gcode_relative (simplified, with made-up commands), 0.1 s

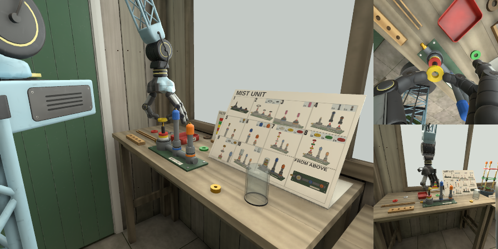R 565 -121 145, -1 -2 -100, 16 -99 2, 32, tips 0 -30 158, 30 95 176, 0 25 160, -30 94 176. Camera -216 -461 312, 93 28 -23, 28 -96 -1

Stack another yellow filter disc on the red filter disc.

G91 G1 X0.3 Y-0.1 Z-11.1 A0.0 B0.0 C0.0 S17.5
